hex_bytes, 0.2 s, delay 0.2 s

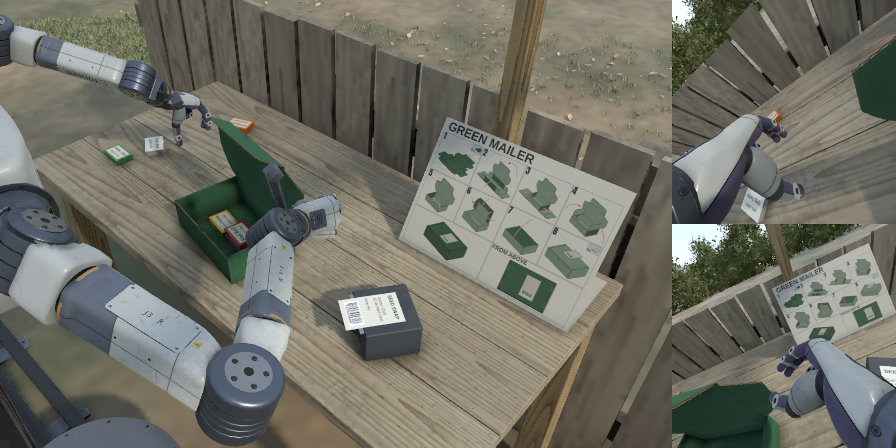R -53 759 969, -23 53 81, 96 0 27, 32, tips 15 23 125, 23 70 125, 6 70 125, -10 40 66, -21 38 59. L -373 833 1369, 3 100 4, -60 5 -80, 75, tips 15 -2 124, 24 -92 126, 6 -92 125, -10 -40 66, -21 -39 59. Base. Camera 956, 0 64 77, 100 1 0

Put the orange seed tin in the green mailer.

800800800800800800AAD80080080080080080080080080080080080080080080076C5C785C7FF7EC7A5381800800800800800800800800800800800800800800800800800800
